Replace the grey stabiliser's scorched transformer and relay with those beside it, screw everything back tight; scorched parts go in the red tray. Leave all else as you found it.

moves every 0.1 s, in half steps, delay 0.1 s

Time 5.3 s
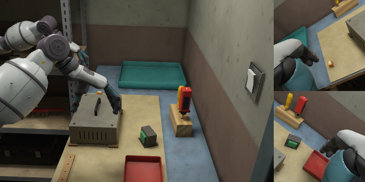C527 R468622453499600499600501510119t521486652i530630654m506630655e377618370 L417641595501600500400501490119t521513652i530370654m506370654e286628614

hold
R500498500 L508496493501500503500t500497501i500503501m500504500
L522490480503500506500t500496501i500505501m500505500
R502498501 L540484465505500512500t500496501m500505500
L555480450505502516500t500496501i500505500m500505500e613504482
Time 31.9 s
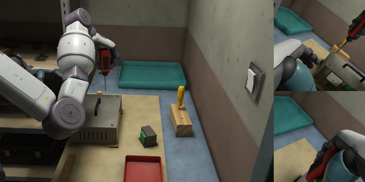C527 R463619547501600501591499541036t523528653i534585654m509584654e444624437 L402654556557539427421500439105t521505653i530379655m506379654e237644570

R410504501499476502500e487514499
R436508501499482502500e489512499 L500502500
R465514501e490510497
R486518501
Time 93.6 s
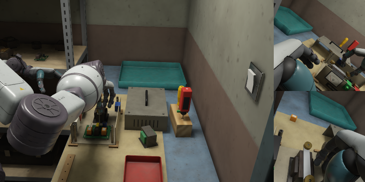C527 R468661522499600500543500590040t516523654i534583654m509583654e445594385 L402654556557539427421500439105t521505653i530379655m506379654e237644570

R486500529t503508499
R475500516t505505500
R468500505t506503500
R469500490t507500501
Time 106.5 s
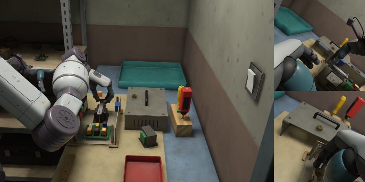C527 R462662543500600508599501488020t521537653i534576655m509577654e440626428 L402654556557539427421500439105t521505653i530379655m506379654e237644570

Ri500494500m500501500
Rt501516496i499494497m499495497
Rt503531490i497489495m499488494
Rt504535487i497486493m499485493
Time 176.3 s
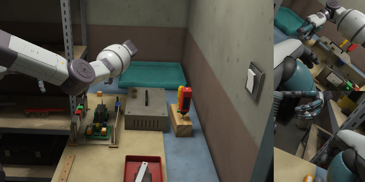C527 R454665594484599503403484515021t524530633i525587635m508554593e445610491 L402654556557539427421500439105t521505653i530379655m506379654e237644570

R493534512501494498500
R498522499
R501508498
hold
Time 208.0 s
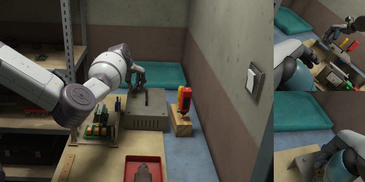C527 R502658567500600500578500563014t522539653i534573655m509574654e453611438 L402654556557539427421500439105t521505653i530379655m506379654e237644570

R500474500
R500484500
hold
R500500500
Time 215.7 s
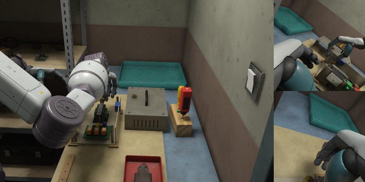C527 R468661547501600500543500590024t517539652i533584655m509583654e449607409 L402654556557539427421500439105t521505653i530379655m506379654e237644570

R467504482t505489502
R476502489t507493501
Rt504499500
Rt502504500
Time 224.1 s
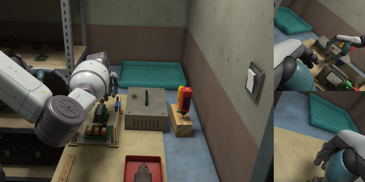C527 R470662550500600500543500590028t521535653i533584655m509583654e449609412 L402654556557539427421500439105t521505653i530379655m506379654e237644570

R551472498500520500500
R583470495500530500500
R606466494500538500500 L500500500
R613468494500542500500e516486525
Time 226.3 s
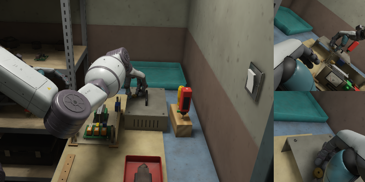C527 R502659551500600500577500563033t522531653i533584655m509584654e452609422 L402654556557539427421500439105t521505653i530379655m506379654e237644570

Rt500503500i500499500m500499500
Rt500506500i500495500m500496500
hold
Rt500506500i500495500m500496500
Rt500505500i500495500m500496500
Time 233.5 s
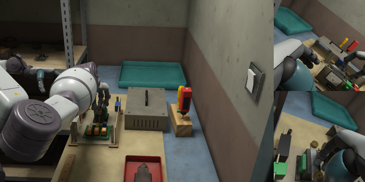C527 R461661521500600500543500590034t521528654i534583655m508582654e442597383 L402654556557539427421500439105t521505653i530379655m506379654e237644570

R506498531t500509498
R515498527t499513498
R528500520t497515498
R537500507t495514498
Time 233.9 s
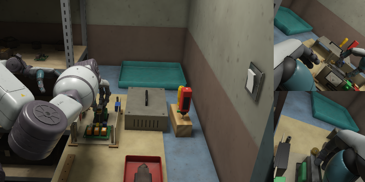C527 R462661527500600500544500590039t526525654i533584655m509583655e443600389 L402654556557539427421500439105t521505653i530379655m506379654e237644570

R535502490t491510498
R525502475t494503500
R507500470t499497501
R495498472t501495502
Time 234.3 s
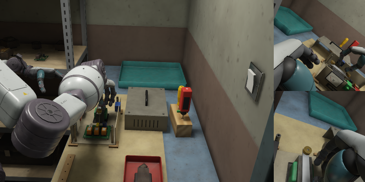C527 R468661526500600500543500590025t520538652i533584655m509583655e444599388 L402654556557539427421500439105t521505653i530379655m506379654e237644570

R484500480t502495501
R478502486t503493502e495488484
R476502494t505491502
R474502502t507490502
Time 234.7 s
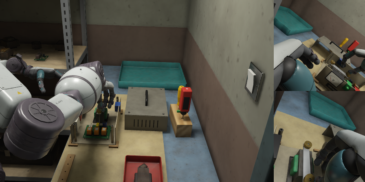C527 R467661521501600500543500590025t516539652i533584655m509583655e442596384 L402654556557539427421500439105t521505653i530379655m506379654e237644570

R472504510t509492502
R475504516t512496501
R483504523t512502501
R494502528t508507500
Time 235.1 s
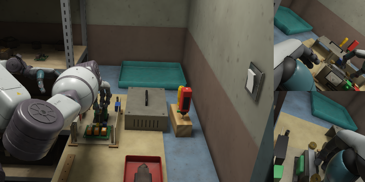C527 R462661522500600500543500590040t520523654i533584655m509583655e442597384 L402654555556539427421500439105t521505653i530379655m506379654e237644570

R504500530t504510499
R515500527t500511498
R524500518t497510498
R531500506t495507499
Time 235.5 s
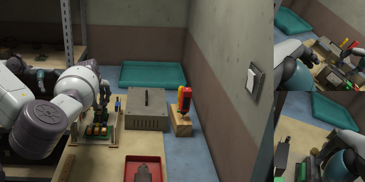C527 R462661527500600500543500590033t529530654i533584655m509583655e443600389 L402654556557539427421500439105t521505653i530379655m506379654e237644570

R528500490t493503499
R521502478t495500500
R506500472t496496501
R493500471
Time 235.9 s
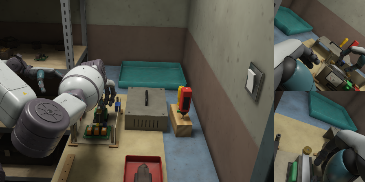C527 R468661526500600500543500590024t524539652i533584655m509583655e444599389 L402654556557539427421500439105t521505653i530379655m506379654e237644570

R483500477t497490502
R478502481t500489502
R469504481t503488502
R465504481t505489502
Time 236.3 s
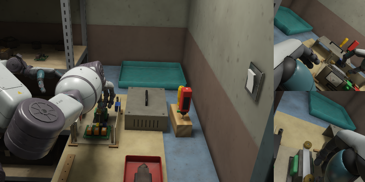C527 R467661521501600500543500590025t516538652i533584655m509583655e442596384 L402654556557539427421500439105t521505653i530379655m506379654e237644570

R475502488t507493501
Rt503500500
Rt501504500
Rt500505499
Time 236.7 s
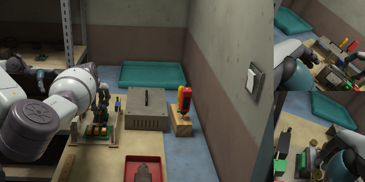C527 R462661518500600500543500590036t522527654i533584655m509583655e441595381 L402654556557539427421500439105t521505653i530379655m506379654e237644570

hold
Rt499502500
R498500508t499501500
R497500526
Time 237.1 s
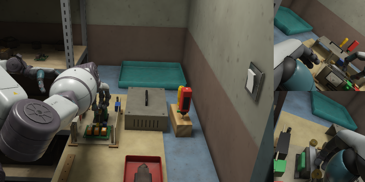C527 R462661518500600500543500590031t522532653i533584655m509583655e441595381 L402654556557539427421500439105t521505653i530379655m506379654e237644570

R498500533
R499500531
R504500530t502509499e511512526
R511502529t501513498e512510527
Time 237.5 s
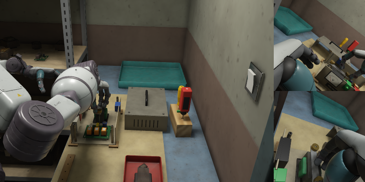C527 R461661523500600500543500590040t521523654i533584655m509583655e442599386 L402654556557539427421500439105t521505653i530379655m506379654e237644570

R523500524t498516498
R535502515t495515498
R536500497t494509498
R527502480t497500500
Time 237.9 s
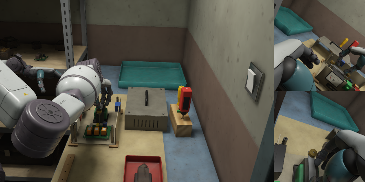C527 R464661528500600500544500590028t526535653i533584655m509583655e444600390 L402654556557539427421500439105t521505653i530379655m506379654e237644570

R513500473t500495501
R499500472t500493501
R488500475
R481502480t501492501
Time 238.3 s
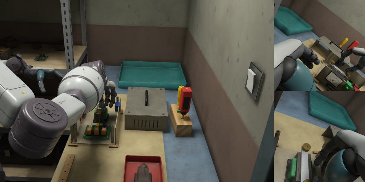C527 R469661524500600500543500590024t520539652i533584655m509583655e444597386 L402654556557539427421500439105t521505653i530379655m506379654e237644570

R477502487t503490502
R472502496t505489503
R470502504t508490503
R473504512t511494502
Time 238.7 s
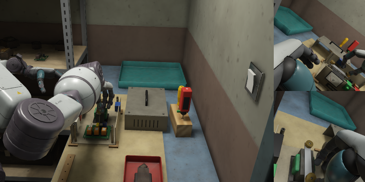C527 R466661521501600500543500590030t514533652i533584655m509583655e442596383 L402654556556539427421500439105t521505653i530379655m506379654e237644570

R482504520t511500501
R490500526t508505500
R501498528t504508499
R510500528t501510498
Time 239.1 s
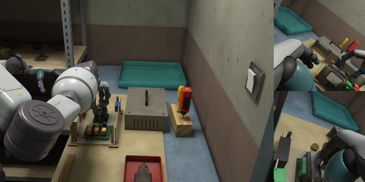C527 R461662524500600500543500590041t525523655i533584655m509583655e442599386 L402654556557539427421500439105t521505653i530379655m506379654e237644570

R520500522t498511498
R530500512t496510498
R532500499t494507499
R529500484t492504499
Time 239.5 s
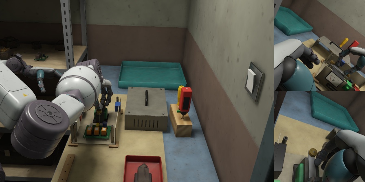C527 R465661528500600500543500590030t530533653i533584655m509583655e444601390 L402654556557539427421500439105t521505653i530379655m506379654e237644570

R515500472t494500500
R501500469t496497501
R488500475t498495501
R480502482t500492502
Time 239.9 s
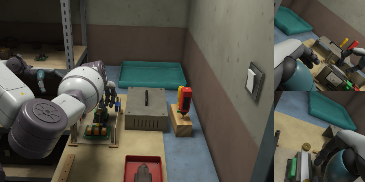C527 R469661523500600500543500590024t520539652i533584655m509583655e443598386 L402654556557539427421500439105t521505653i530379655m506379654e237644570

R476502489t502490502
R474502497t504489502
R472504505t507490502
R474504513t510495502
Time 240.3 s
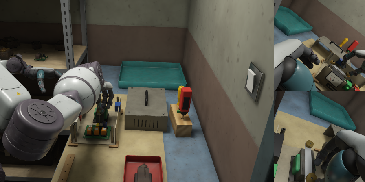C527 R466661521501600500543500590028t514535652i533584655m509583655e442596383 L402654556556539427421500439105t521505653i530379655m506379654e237644570

R482502520t511500501e506508515
R490500526t509505500
R500498530t506508499
R510500528t502511498
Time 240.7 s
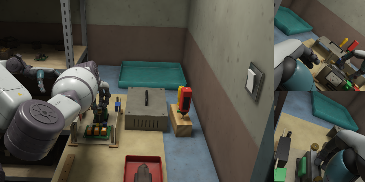C527 R461662523500600500543500590041t524522655i533584655m509583655e442598386 L402654556557539427421500439105t521505653i530379655m506379654e237644570

R521500523t499512498
R531500515t496511498
R532500499t494508499
R528500483t492503500
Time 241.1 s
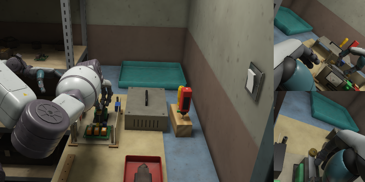C527 R464662528500600500543500590031t529532653i533584655m509583655e444600390 L402654556557539427421500439105t521505653i530379655m506379654e237644570

R514500474t496498500
R500500470t496495501
R488500475t499494501
R481502480t500492502
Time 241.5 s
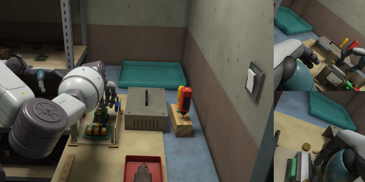C527 R469662524500600500543500590024t521539652i533584655m509583655e443597386 L402654556557539427421500439105t521505653i530379655m506379654e237644570

R473502483t502490502
R467502482t504490502
R468502484t507491502
Rt507496501
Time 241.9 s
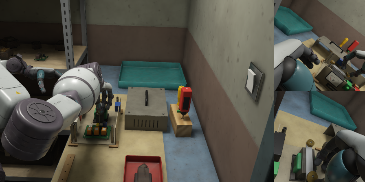C527 R465662520500600500543500590030t515534653i533584655m509583655e441595382 L402654556556539427421500439105t521505653i530379655m506379654e237644570

Rt502502500
Rt500504499
Rt499504499
hold
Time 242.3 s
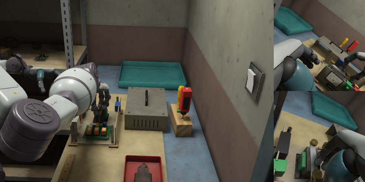C527 R462662518500600500543500590033t523530654i533584655m509583655e441595381 L402654556557539427421500439105t521505653i530379655m506379654e237644570

R498500504t499501500
R498500517
R497500530
R498500533
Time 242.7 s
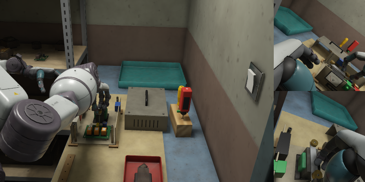C527 R462662519500600500543500590031t522532653i533584655m509583655e441596382 L402654556557539427421500439105t521505653i530379655m506379654e237644570

R499500531t502507499
R507500529t501512498
R517502528t499515498
R529500518t497516498
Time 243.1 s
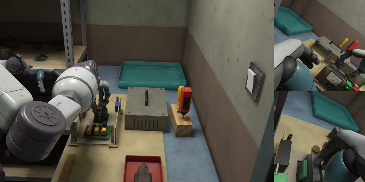C527 R461662525500600500543500590040t523523654i533584655m509583655e443600388 L402654556557539427421500439105t521505653i530379655m506379654e237644570

R536500506t495511498
R534500489t494505499
R521502475t498497500
R505500471t500494501
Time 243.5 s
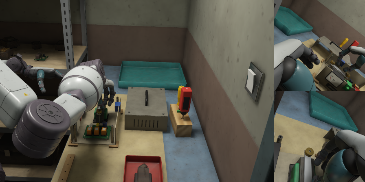C527 R468662527500600500543500590023t521540652i533584655m509583655e444600390 L402654556557539427421500439105t521505653i530379655m506379654e237644570

R494500474t501494501
R485500478t501493502
R479502484t502491502
R474502493t504489502
